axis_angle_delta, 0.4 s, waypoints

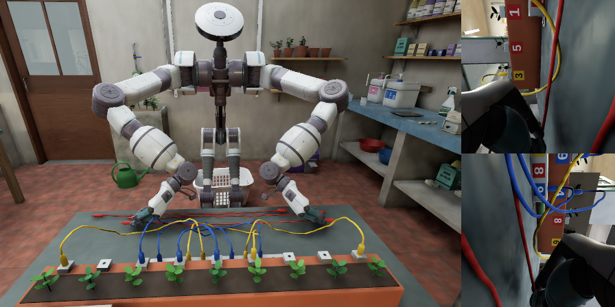R 737 -325 39, 6 -85 -53, 99 -1 14, 0, tips 20 48 154, 25 68 156, 8 55 89. L 759 363 39, 12 84 -52, -99 5 -15, 0, tips 20 -48 153, 24 -69 156, 9 -54 89. Base. Camera 1457 -15 602, -92 5 -39, 5 100 0

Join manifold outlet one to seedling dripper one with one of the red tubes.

right position: -2.1 0.3 4.9; rotation: 0.88 -0.47 0.02 4.2; thumb: 0.2 0.9 -0.2; index: 0.1 -0.9 -0.3; middle: 0.0 0.0 0.0
left position: -2.6 -0.3 5.0; rotation: -0.91 -0.42 -0.02 4.8; gripper: 0.0; thumb: 0.2 -0.7 -0.2; index: 0.1 0.7 -0.3; middle: 0.0 0.0 0.0
base: 0.0 0.0 0.0
